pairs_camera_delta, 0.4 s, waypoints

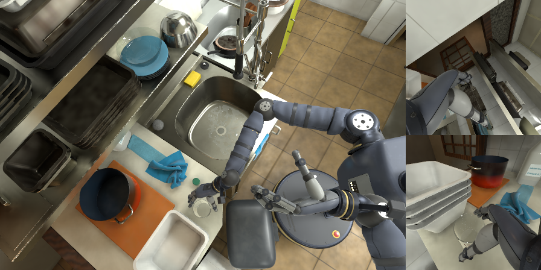R 0 324 1062, -2 82 57, -98 -14 16, 96, tips 15 -12 123, 21 105 124, 4 105 125, -13 106 122, -28 103 103. L 163 81 511, -65 -74 17, 76 -62 19, 96, tips 15 12 123, 21 -106 124, 4 -106 125, -13 -107 122, -28 -104 102. Camera 2018, -10 -36 -93

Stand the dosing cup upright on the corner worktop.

R: position x=+1 y=-60 z=-46 rotation rx=+0.0 ry=+0.0 rz=+0.0 thumb thumb_x=+0 thumb_y=-1 thumb_z=+0 index index_x=+0 index_y=+0 index_z=+0 middle middle_x=+0 middle_y=+0 middle_z=+0 ring ring_x=+0 ring_y=+0 ring_z=+0 little little_x=+1 little_y=+0 little_z=+0 | L: position x=+0 y=+0 z=+0
